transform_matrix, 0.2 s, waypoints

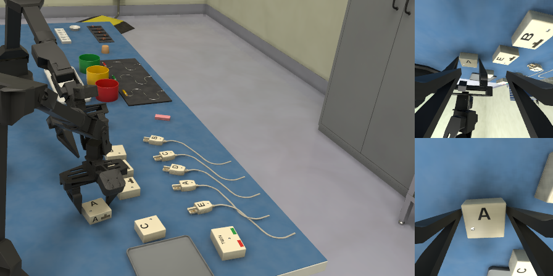R 256 -187 22, -1 -2 -100, 95 32 -1, 66. L 259 -67 106, 26 -65 -71, 92 39 -1, 66. Camera 172 -1126 751, 30 82 -49, 95 -29 10
right matrix: -0.318 0.948 -0.009 0.256 0.948 0.318 -0.017 -0.187 -0.013 -0.014 -1.000 0.022; gripper: 0.066
left matrix: -0.285 0.922 0.263 0.259 0.655 0.388 -0.648 -0.067 -0.699 -0.012 -0.715 0.106; gripper: 0.066

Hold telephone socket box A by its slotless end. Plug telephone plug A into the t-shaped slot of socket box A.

stay
